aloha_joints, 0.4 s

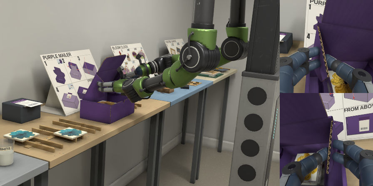R joints 10 -12 91 80 -60 18, 549 -165 166, 88 16 -44, 12 -98 -13, 0, tips 0 0 142, 12 18 147, -12 16 144. L joints -20 -9 76 121 -36 -29, 545 15 164, 97 -19 -13, -18 -98 9, 2, tips 0 1 142, 12 -18 147, -12 -17 144. Torso joints 842. Base. Camera -290 1416 491, 41 -88 -21, -90 -44 6
[-0.352, -0.159, 1.319, 2.109, -0.633, -0.513, 0.01, 0.000, 0.001, 0.142, 0.012, -0.018, 0.147, -0.012, -0.017, 0.144, 0.177, -0.217, 1.587, 1.389, -1.046, 0.316, 0.00, 0.000, 0.000, 0.142, 0.012, 0.018, 0.147, -0.012, 0.016, 0.144, 0.842, 0.000, 0.000, 0.000]

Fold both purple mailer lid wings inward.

[-0.345, -0.067, 0.978, 2.432, -0.907, -1.044, 0.00, 0.000, -0.005, 0.138, 0.012, -0.002, 0.141, -0.012, -0.012, 0.143, 0.231, -0.215, 1.378, 1.649, -1.094, -0.165, 0.00, 0.000, 0.005, 0.139, 0.012, 0.001, 0.141, -0.012, 0.014, 0.144, 0.842, 0.000, 0.000, 0.000]
